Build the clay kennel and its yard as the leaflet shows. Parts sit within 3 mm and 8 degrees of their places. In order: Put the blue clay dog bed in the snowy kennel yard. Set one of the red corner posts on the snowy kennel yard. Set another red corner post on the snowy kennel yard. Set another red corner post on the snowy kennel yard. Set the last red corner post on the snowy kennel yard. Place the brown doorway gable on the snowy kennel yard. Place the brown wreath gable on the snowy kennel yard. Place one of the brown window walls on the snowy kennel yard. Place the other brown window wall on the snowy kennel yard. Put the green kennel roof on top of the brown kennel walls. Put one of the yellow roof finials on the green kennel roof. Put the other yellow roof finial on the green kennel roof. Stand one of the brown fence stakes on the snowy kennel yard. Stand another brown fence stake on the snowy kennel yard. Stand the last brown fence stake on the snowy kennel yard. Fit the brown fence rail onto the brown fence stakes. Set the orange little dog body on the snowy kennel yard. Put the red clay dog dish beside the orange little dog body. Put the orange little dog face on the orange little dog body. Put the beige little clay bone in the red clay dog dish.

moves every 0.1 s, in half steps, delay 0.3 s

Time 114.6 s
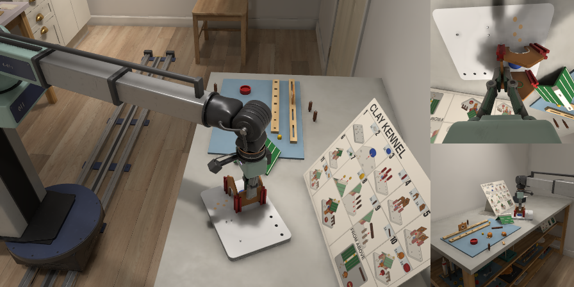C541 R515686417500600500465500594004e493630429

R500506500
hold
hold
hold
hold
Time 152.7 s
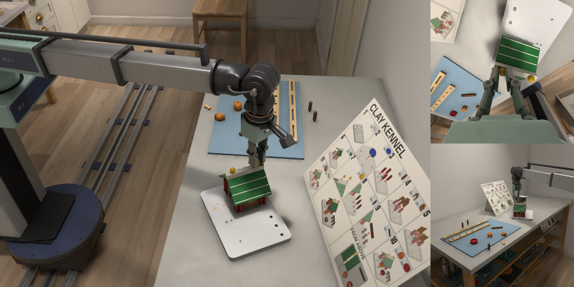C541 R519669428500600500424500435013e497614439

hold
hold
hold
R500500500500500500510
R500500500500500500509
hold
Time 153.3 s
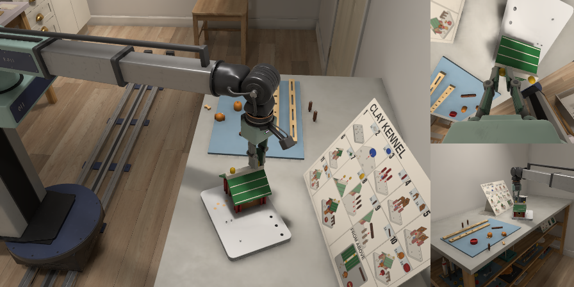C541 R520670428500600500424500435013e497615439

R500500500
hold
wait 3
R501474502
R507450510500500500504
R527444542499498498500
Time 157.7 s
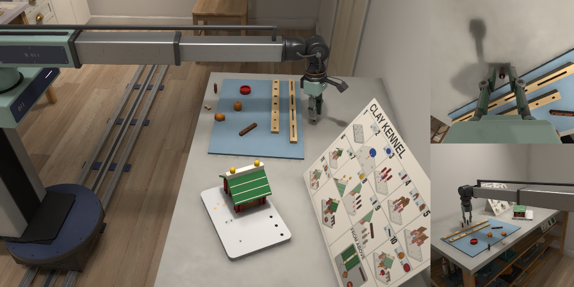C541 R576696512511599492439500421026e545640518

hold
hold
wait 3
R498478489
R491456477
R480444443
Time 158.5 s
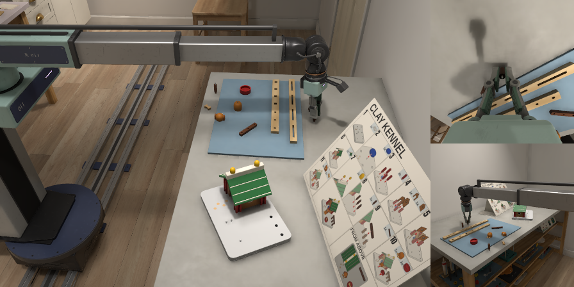C541 R576696512511599492439500421011e545640518

R467448413
R458460383500502500500
R452466366
R448472356
R447478352
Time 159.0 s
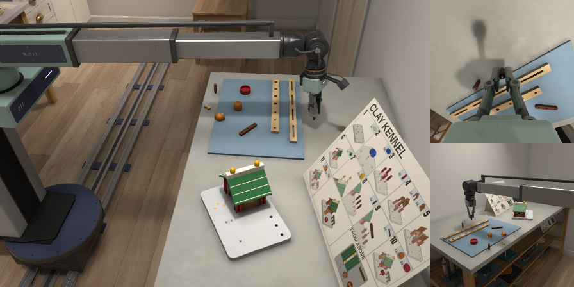C541 R572688502511599492439500421011e542633511

R447484352
R447488352
R445490353501502502500
R445492353
R447492352
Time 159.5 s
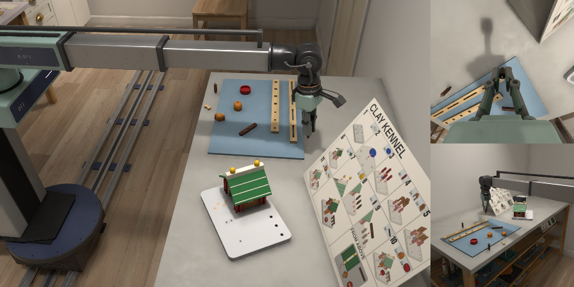C541 R561683472511599492438500422011e532627484

R447494352
R447496352
R446500350498502501500
R447504352
R448508354
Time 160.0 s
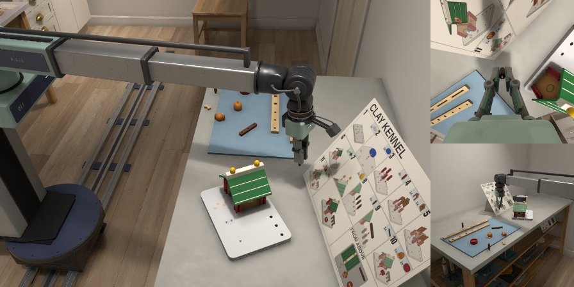C541 R550681440510599492437500422011e522626456

R451512361
R453518372
R461526391
R469532412
R479538441
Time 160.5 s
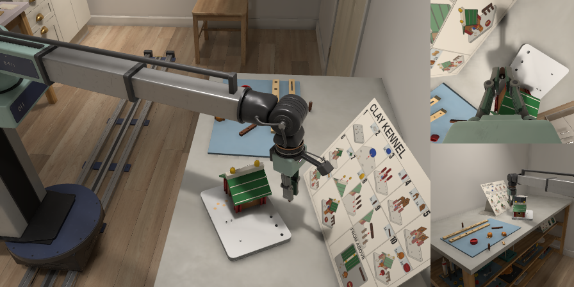C541 R539682409510599492437500423011e512626428

R486538466
R494526487499500498500
hold
R500504500
hold
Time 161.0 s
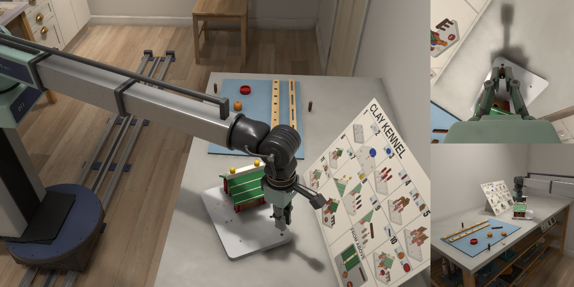C541 R533689394510599492437500423011e506632412

hold
R500500500
hold
R500504500
R501508502
R501510502
R501508502
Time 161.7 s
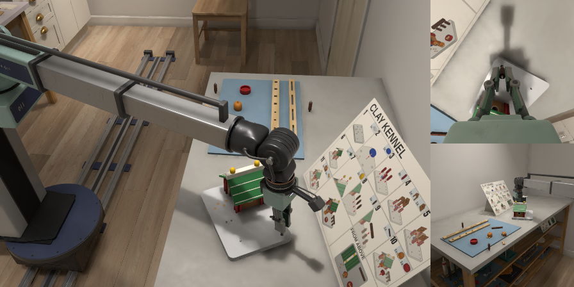C541 R533690394510599491437500423011e506634412

R500506500
R500506500
R500506500
R500506500
R500506500
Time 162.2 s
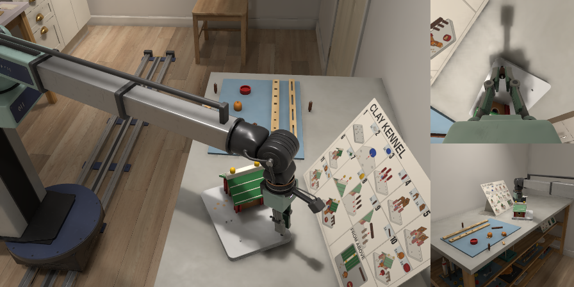C541 R533692394510599491437500423011e506635412

R500506500
R500506500
R498506501
R498506501
R500508500
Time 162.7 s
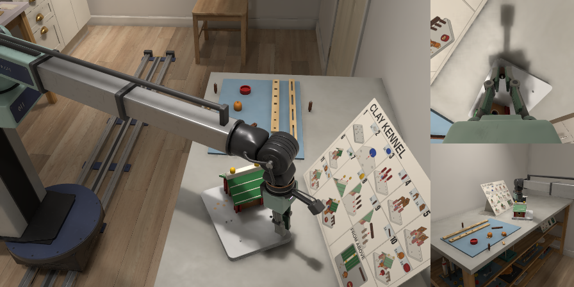C541 R533693394510599491437500423011e506637412

hold
R500506500
hold
hold
hold
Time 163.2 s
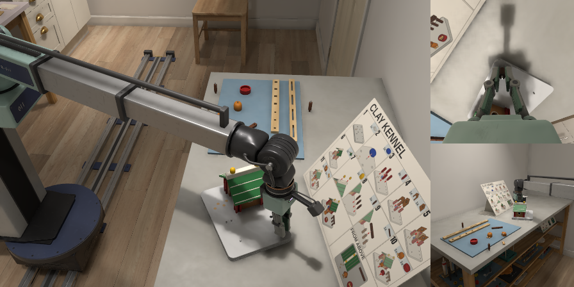C541 R533695394510599491437500423011e506638412

R500500500500500500510
R500500500500500500509
hold
hold
R500500500
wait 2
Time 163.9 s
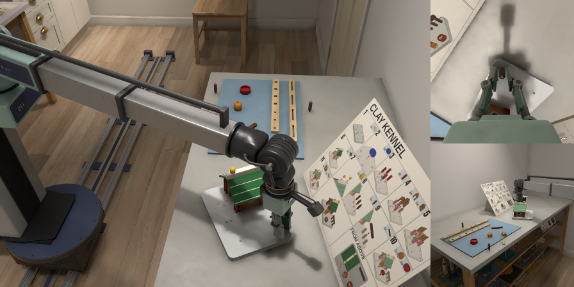C541 R533695394510599491437500423020e506638412

hold
R500474500
R499446503
R506416520
R513408547501498502506
R527422586501496502500
R537444620501494502500
R544466642501494502500
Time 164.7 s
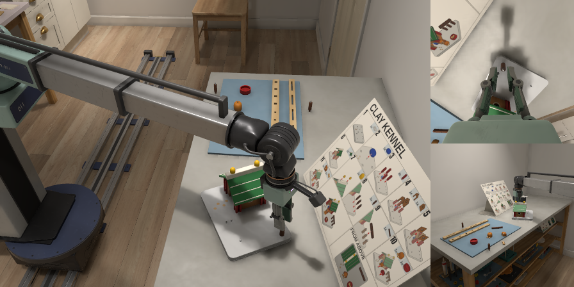C541 R534686396511599491437500423020e506632413

R548478654501492502500
R547488657501492502500
R547494657503490501500
R547498657504490502500
R549498656504490502500
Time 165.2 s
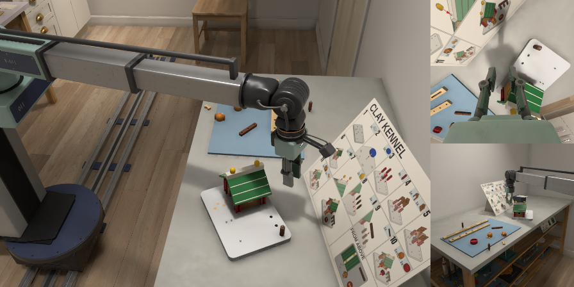C541 R542675422510599492440500420026e513621434

R549500656502490503500
R549502656501490502500
R547502657501490502500
R547504657501490502500
R547506657501490502500
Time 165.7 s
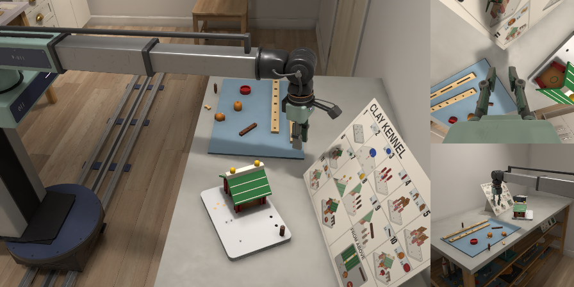C541 R552675456508599495446500416026e522620463

R548508654501490502500
R548510654502490503500
R548512654502490503500
R545518651501492502500
R542524643501492502500
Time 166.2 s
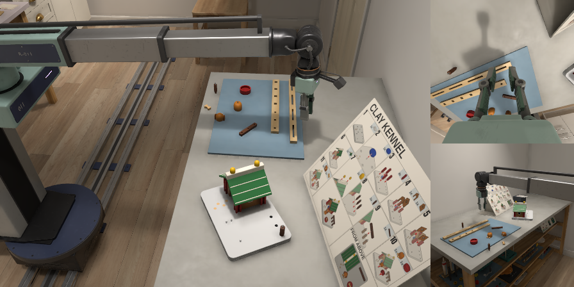C541 R563676489507600495452500412026e532621492

R537530625
R532536604
R523544572502498499500
R513546544
R505534518
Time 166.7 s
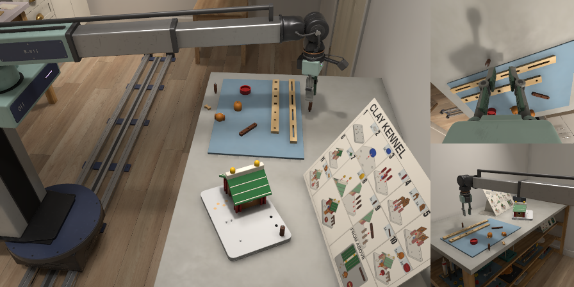C541 R572681519506600496457499409026e543624520

hold
R499504503
hold
hold
hold
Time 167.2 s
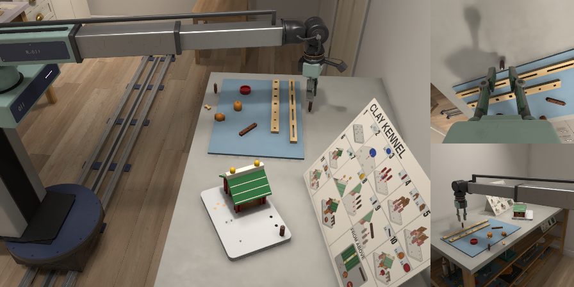C541 R574687527506600497458500409026e545631528

R502514499
R502530499
R503544498
R503546498
R502536499
R502524499
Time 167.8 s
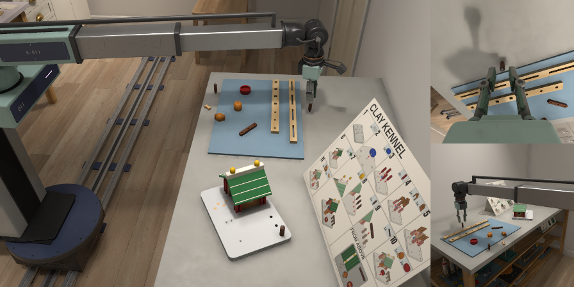C541 R574690527506600497458500409026e545633528

hold
hold
R500502500500500500482
hold
hold
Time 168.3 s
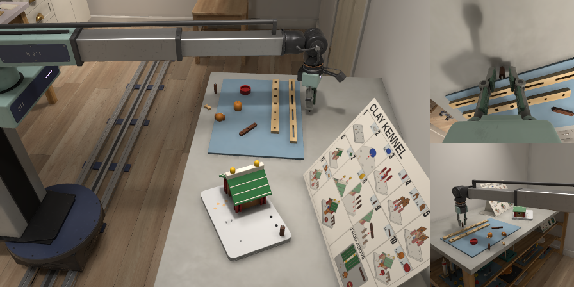C541 R575696526506600497458500409026e546639528

hold
hold
hold
R500498500500500500496
hold
hold
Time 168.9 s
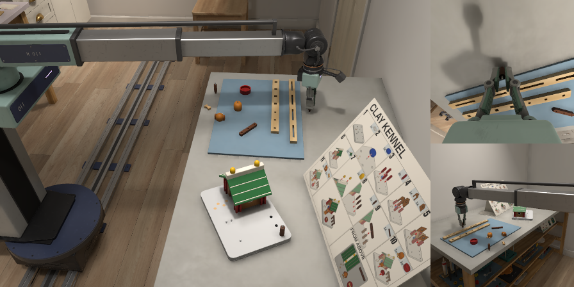C541 R575697526506600497458500409011e546639528

R500500500
R499498498
R497478492
R494456480500504500500
R483444451500510500500
R471444418501518502500
R461454386501528502500
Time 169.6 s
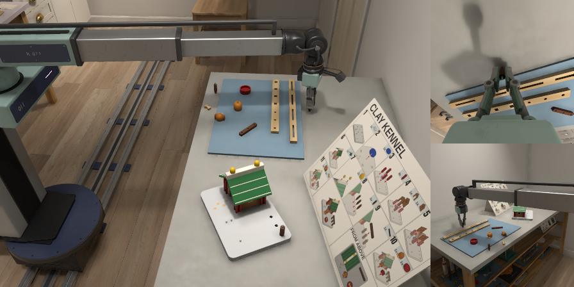C541 R575696526506600497458500409011e546639528

R455460368501534502500
R451466359498540501500
R450474357498542501500
R449480355498546501500
R448484354500548500500
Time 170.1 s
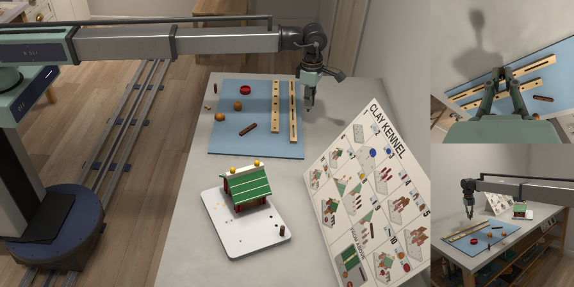C541 R570686512506600497448500415011e540629512

R448486354500550500500
R448488354500550500500
R448488354498550501500
R450490353498550501500
R450492353498552501500
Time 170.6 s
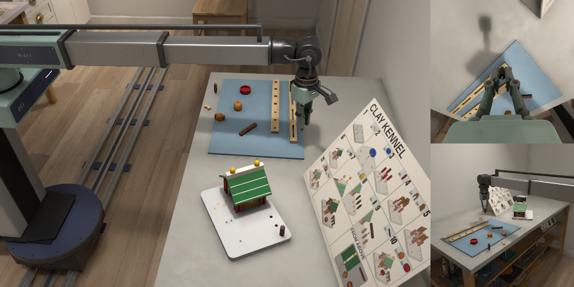C541 R558680478504600495421500439011e531625485

R448494354500550500500
R449498355500550500500
R448500354499548498500
R449506355497546499500
R449510355498542501500
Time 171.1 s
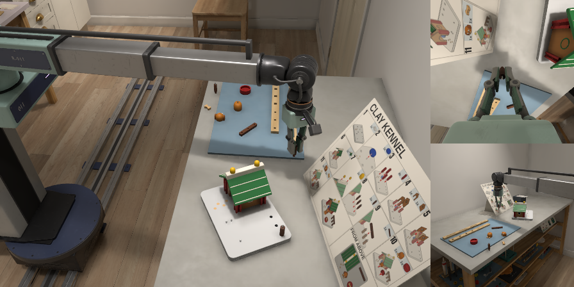C541 R547678447501600494404499472011e522623458

R453516365498536501500
R457524377500530500500
R466536402499524498500
R475548428500516500500
R486552459498510501500
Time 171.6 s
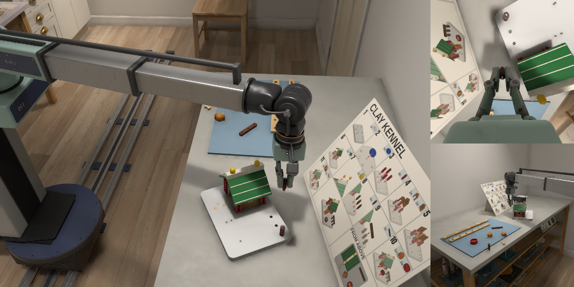C541 R536680416499600493400499505011e514624430

R494546480
R498530494
hold
hold
hold
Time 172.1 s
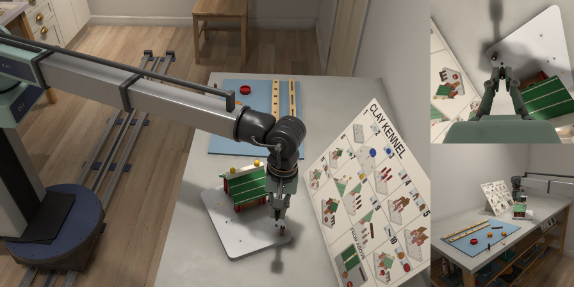C541 R531689401498600493401499517011e510632417

hold
R501502502
R501506502
R501508502
R501508502
R501506502
R500506500
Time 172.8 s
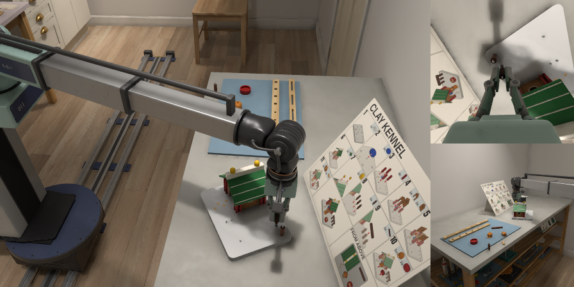C541 R531691401498600493401499517011e510634417

R500506500
R500506500
R500506500
R500506500
R500506500
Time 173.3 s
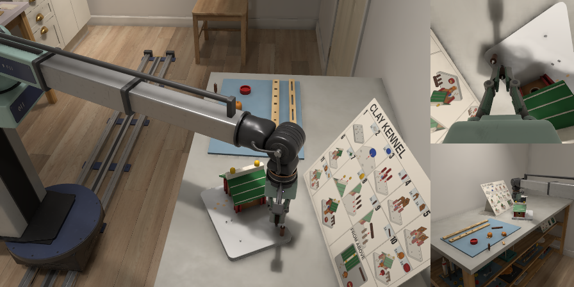C541 R531692401498600493401499517011e510636418

R500508500
R500510500
R500508500
R500506500
R500504500
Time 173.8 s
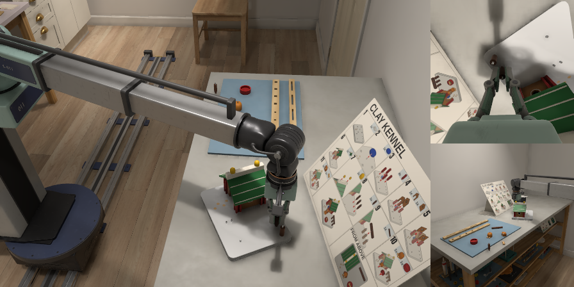C541 R531694401498600493401500517011e510637418

R500504500
hold
hold
hold
R500500500502500499510
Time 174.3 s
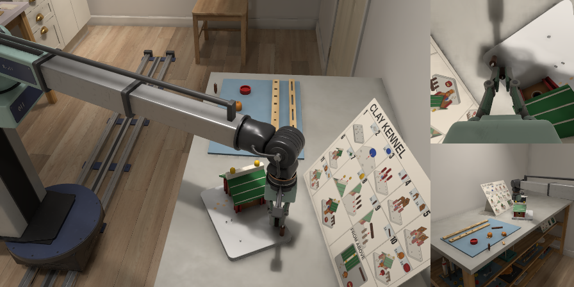C541 R531695401498600493401500517011e510638417

R500500500500500500509
hold
R500500500500500500500
hold
hold
hold
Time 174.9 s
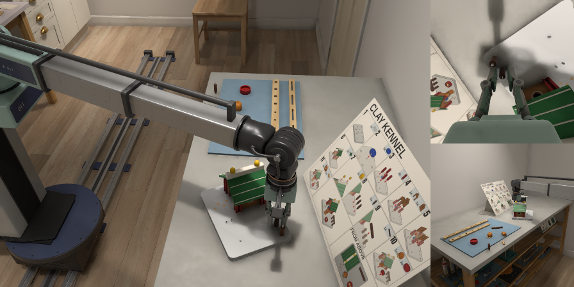C541 R531695401498600493401500517021e510638417

hold
R500474500
R500444500
R500406500
R499384506500500500506
R494374526
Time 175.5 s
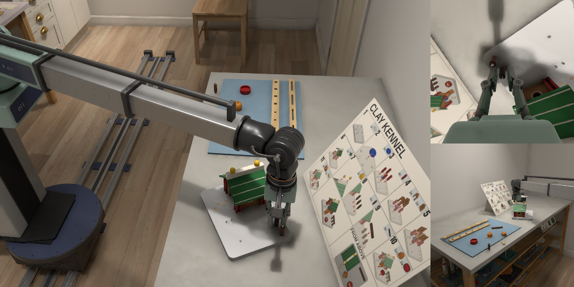C541 R531695401498600493401500517020e510637417

R485378556500498500500
R476404596502498499500
R468434626502498499500
R461462645503496498500
R460476654503496498500
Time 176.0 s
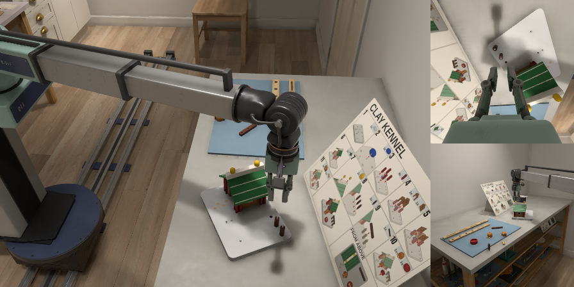C541 R530671405499600493401500517020e509617421

R459486656504496499500
R461494658504496499500
R461500655504496499500
R461502655506496498500
R459504656506496498500
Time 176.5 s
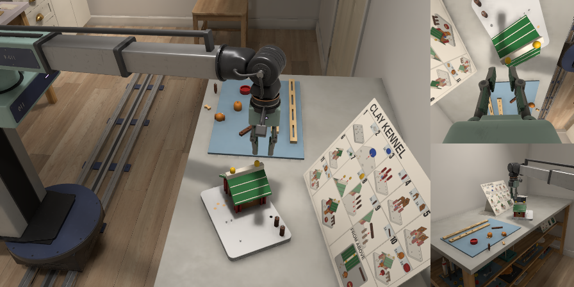C541 R522662435500600495401501514026e499608447

R461508658506494498500
R459510656504494499500
R461512655506494501500
R461512655506496501500
R459514656506496501500
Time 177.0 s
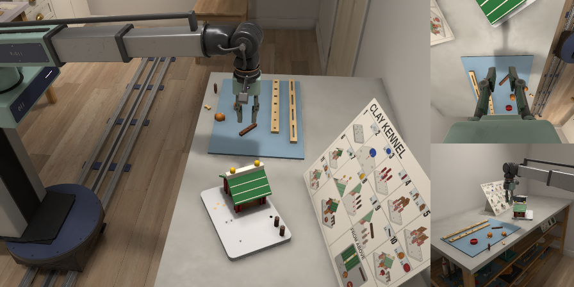C541 R514662468502600498401502511026e489609476

R459516656506496501500
R458518655506494501500
R460522654506494501500
R460526654506496501500
R461532655506496501500
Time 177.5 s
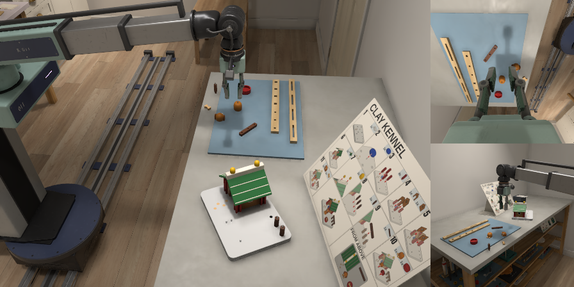C541 R506665501501600501400501508026e480611504

R462536653506496501500
R463542647
R465548636504496499500
R470556615
R476562589503498501500
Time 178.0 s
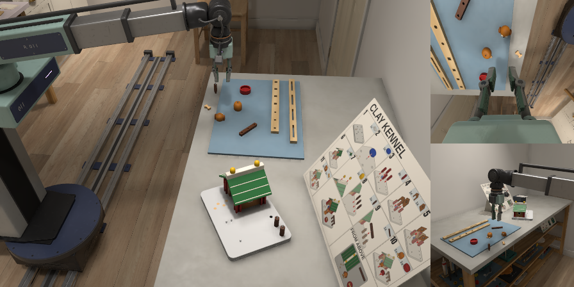C541 R497671534500600505400500504026e472617531

R486562558
R493556532
R496538512
R498520504
hold
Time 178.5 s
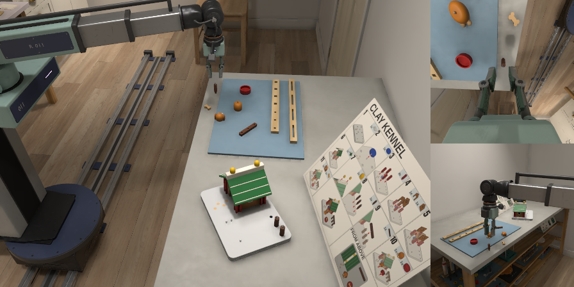C541 R492683558500600506400500502026e467627550

hold
hold
R500514500
R501530502
R501542502
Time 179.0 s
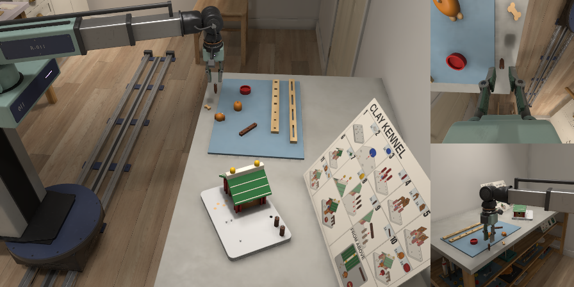C541 R491688559500600507400500502026e466631552

R502544503
R501536502
R501524502
hold
hold
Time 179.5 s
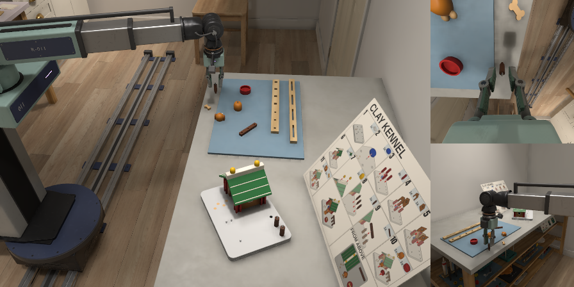C541 R491694560500600507400500502026e466636552

hold
R500500500501500502482
hold
hold
hold
hold
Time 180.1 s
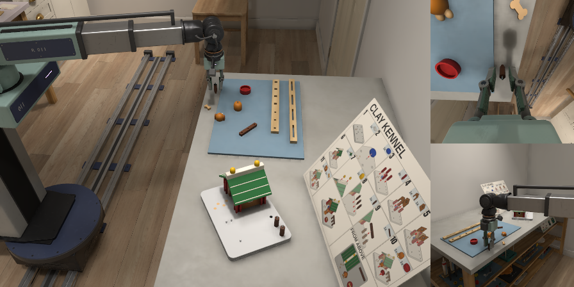C541 R491696560500600507400500502026e467639552

hold
R500500500500500500496
hold
hold
hold
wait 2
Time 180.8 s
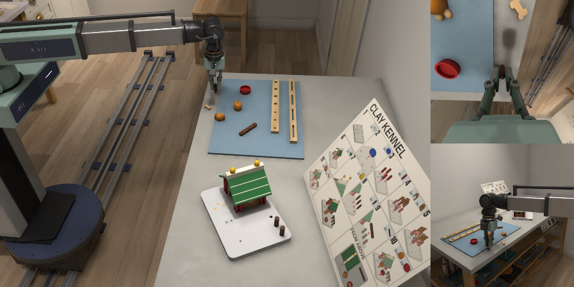C541 R491696560500600507400499502011e467639552

R499474496
R503448486
R509422460
R517412430
R525414398
R532422376
R536432361499498498500
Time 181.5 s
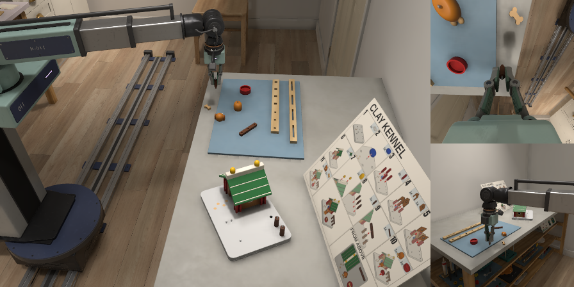C541 R492688556500600507400500502011e467633550

R537442353
R535450350
R537456349
R538460347498500501500
R537464346
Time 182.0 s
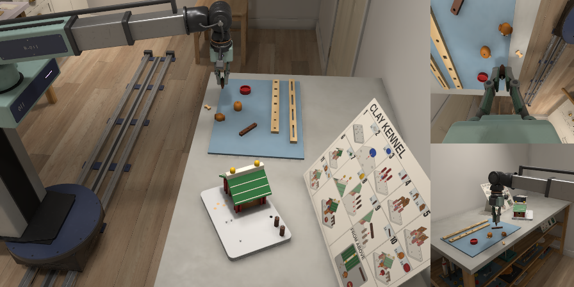C541 R499672529500600508400500502011e473619528

R537468346
R539472345
R539472345500498500500
R538474343
R538476343
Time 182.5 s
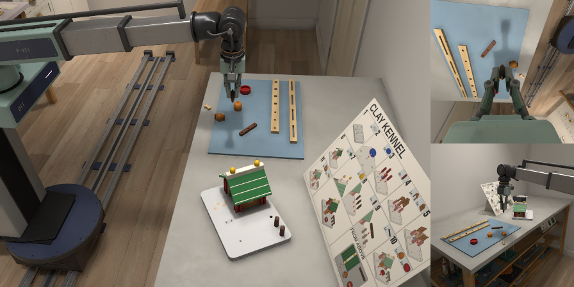C541 R507664496500600507400500502011e482611499

R538478343
R539482345
R538486343
R538492343
R539496342499498498500
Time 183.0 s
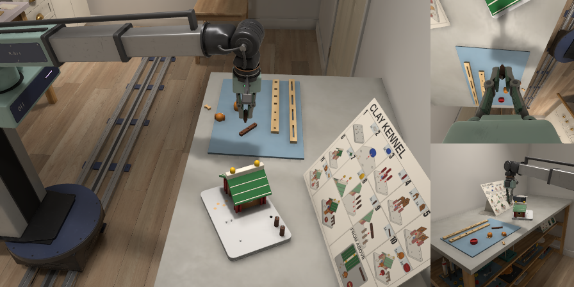C541 R515659463500600508400500501011e491606469

R539506342
R539516345
R536542354
R531568372
R520600413
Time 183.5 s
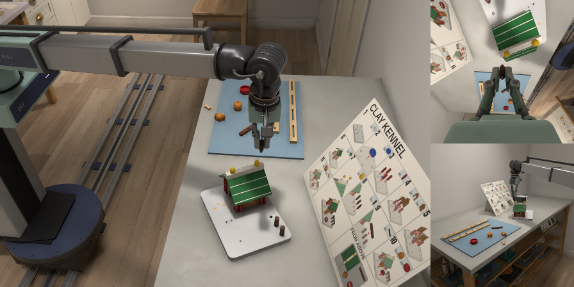C541 R523658429500600508400500500011e500604439

R510618454
R503618486
R501604497
R499582498
R500560500
